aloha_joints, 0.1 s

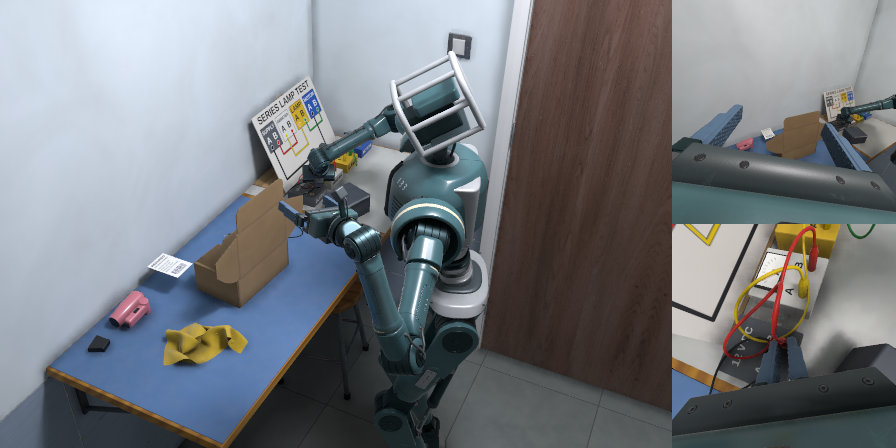R joints 63 71 -87 98 44 -84 117, 430 -518 62, 10 -57 -81, -98 -18 1, 12. L joints 14 64 53 120 -59 76 -22, 330 336 549, 68 -73 -7, -72 -65 -25, 110. Torso joints 444. Base. Camera 96 1679 1460, 10 -81 -58, -99 -12 0
[0.237, 1.113, 0.928, 2.099, -1.030, 1.320, -0.380, 1.00, 1.095, 1.244, -1.514, 1.714, 0.768, -1.457, 2.038, 0.11, 0.444, 0.000, 0.000, 0.000]

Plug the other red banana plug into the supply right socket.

[0.237, 1.111, 0.931, 2.099, -1.030, 1.323, -0.380, 1.00, 1.096, 1.245, -1.512, 1.718, 0.762, -1.462, 2.039, 0.00, 0.444, 0.000, 0.000, 0.000]
